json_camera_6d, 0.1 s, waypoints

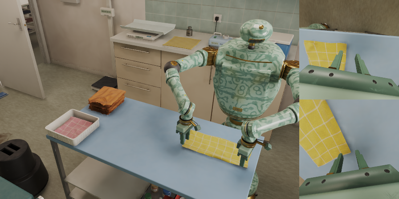R 192 220 1426, 3 84 53, -63 43 -64, 38. L 463 303 1283, 4 82 58, -62 48 -63, 38. Base. Camera 1001, -2 -85 -52
{"right": {"position": [0.192, 0.220, 1.426], "rotation": [0.773, 0.316, -0.550, -0.633, 0.432, -0.642], "gripper": 0.038}, "left": {"position": [0.463, 0.303, 1.283], "rotation": [0.786, 0.327, -0.524, -0.616, 0.477, -0.627], "gripper": 0.038}, "base": [0.000, 0.000, 0.000]}

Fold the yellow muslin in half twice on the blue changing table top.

{"right": {"position": [0.230, 0.191, 1.451], "rotation": [0.576, 0.395, -0.715, -0.817, 0.299, -0.493], "gripper": 0.038}, "left": {"position": [0.444, 0.291, 1.287], "rotation": [0.596, 0.447, -0.667, -0.801, 0.382, -0.461], "gripper": 0.038}, "base": [0.000, 0.000, 0.000]}
